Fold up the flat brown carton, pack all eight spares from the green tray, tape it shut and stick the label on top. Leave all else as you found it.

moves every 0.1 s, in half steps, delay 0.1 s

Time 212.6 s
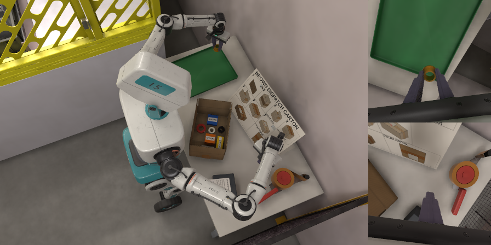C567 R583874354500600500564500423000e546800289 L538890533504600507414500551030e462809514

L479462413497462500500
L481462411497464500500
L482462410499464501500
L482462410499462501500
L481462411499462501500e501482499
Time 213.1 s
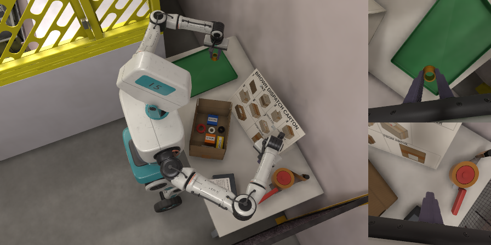C567 R583874354500600500564500423000e546800289 L532879509502600508402501518030e457806516

L481462411499464501500e508478497
L482462410499464501500
L482462410499462501500
L483460411499462501500
L482462410499464501500
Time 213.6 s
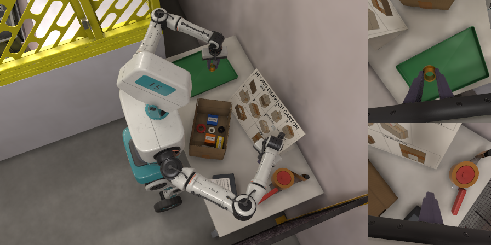C567 R583874354500600500564500423000e546800289 L527868484499600508402501483030e461801515

L482462410497464500500
L481462411497464500500
L481464411499464501500
L482468410499464501500e548472474
L482474410499462501500
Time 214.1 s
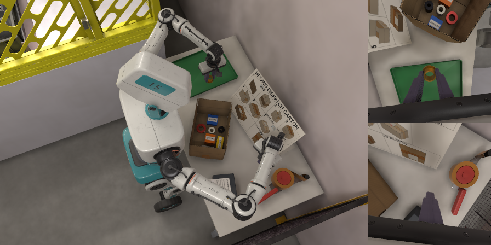C567 R583874354500600500564500423000e546800289 L522858459497600507413501450030e472796510

L481482408499462501500
L479488407499464501500
L480492405499464499500
L480498405499462499500
L480502405499462501500e553478448
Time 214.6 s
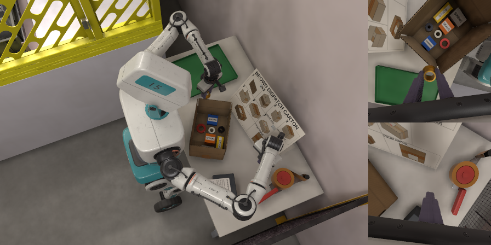C567 R583874354500600500564500423000e546800289 L516855434495600505436501423030e488790498

L479502404499464501500
L479502404497464500500
L479502404497462500500
L480502405500462500500
L480502405500464500500
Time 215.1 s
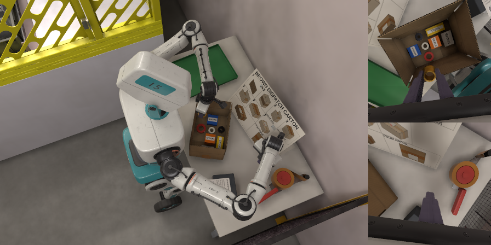C567 R583874354500600500564500423000e546800289 L510856407493600503467501406030e502785479

L482502413497466500500
L488500446497478500500
L496498482
hold
hold
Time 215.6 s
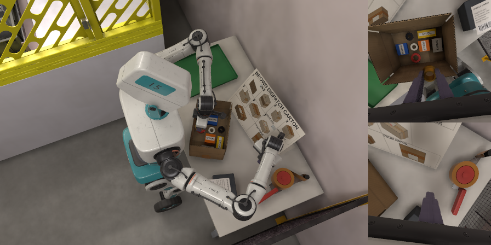C567 R583874354500600500564500423000e546800289 L508856395493600501483500401030e507783468

L501546501e506516500
L501592501e513538496
L500606500
L500602500
L500602500
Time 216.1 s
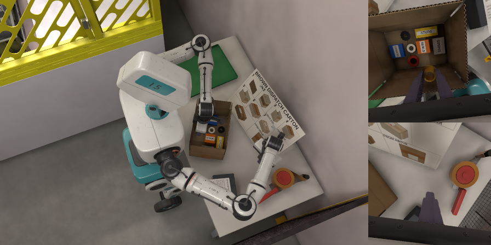C567 R583874354500600500564500423000e546800289 L508878395492600502483500401030e510794467

L501604501
L501604501e508554486
L500596500
L500566500
L500538500
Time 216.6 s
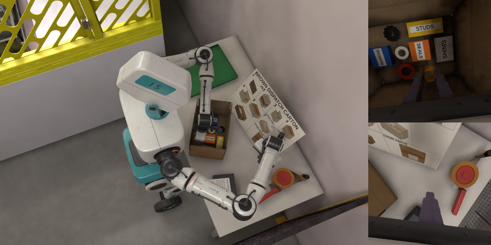C567 R583874354500600500564500423000e546799289 L508904395493600501483500401030e512809463

L500524500
L500520500
L500512500
hold
hold
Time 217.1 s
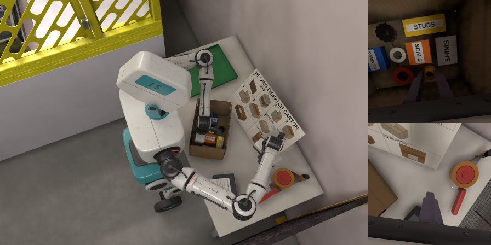C567 R583874354500600500564500423000e546799289 L508909395493600501483500401030e512812463

hold
L500500500500500500515
L500500500500500500509
hold
hold
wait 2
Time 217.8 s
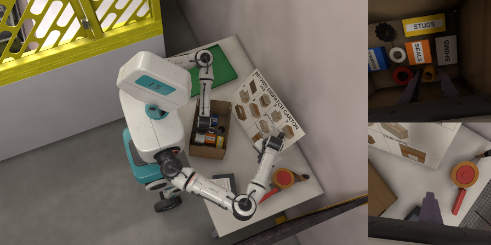C567 R583874354500600500564500423000e546799289 L508909395493600501483500401041e512812463

hold
hold
L500478500
L500438500
Re500502500 L500412500e497444511
L499406501e495440514
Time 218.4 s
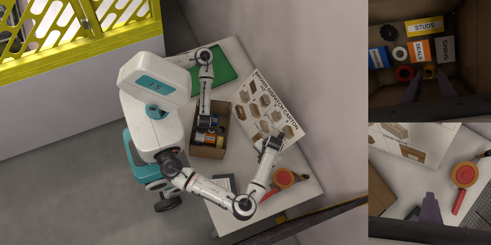C567 R583874354500600500564500423000e546800289 L508900395493600501483500401039e512804465

L500406500e493446510
L500406500e490448513
L500406500e489448509
L500406500
L500406500
